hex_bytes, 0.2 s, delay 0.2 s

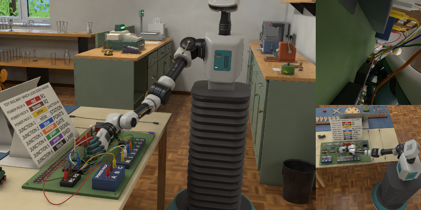R -287 619 1436, -81 45 -37, 41 0 -91, 0, tips 12 37 105, 18 57 108, 7 45 62, -10 43 55, -22 42 51. Base. Camera 1416, 1 26 96, 100 -2 0

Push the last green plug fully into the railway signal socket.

7298367B08217ED7F9FFF7F67B282D7EF8468278007F78248017F381B7FB7F380C800800800
